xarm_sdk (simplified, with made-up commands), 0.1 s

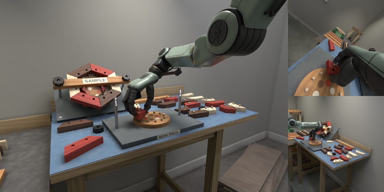R 469 380 79, -8 11 -99, -60 79 13, 36, tips 20 28 148, 31 83 150, 8 84 149, -14 51 67. Base. Camera -154 251 281, 96 16 -22, 17 -99 -1
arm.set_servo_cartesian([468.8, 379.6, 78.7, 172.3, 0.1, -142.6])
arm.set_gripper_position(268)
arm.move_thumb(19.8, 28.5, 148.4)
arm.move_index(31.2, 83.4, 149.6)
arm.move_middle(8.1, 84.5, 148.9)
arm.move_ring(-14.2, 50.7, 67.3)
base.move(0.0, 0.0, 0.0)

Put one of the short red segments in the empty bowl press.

arm.set_servo_cartesian([467.8, 377.8, 75.6, 172.7, -0.3, -143.4])
arm.set_gripper_position(159)
arm.move_thumb(23.6, 66.7, 133.9)
arm.move_index(28.3, 62.2, 143.6)
arm.move_middle(7.2, 66.0, 142.0)
